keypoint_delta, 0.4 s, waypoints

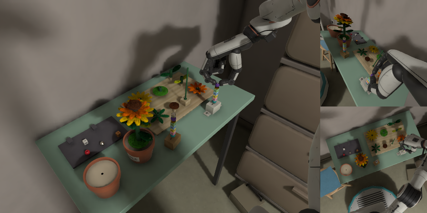R 203 486 657, -6 97 -23, -96 0 28, 0, tips 24 50 155, 26 80 157, 9 64 89, -15 61 79, -31 59 72. Base. Camera 1368, -1 67 74, 100 2 0

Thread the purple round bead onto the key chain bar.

R500502500505500499496500502t500498500i500501500m500500500r500500500l501500500 B500500500
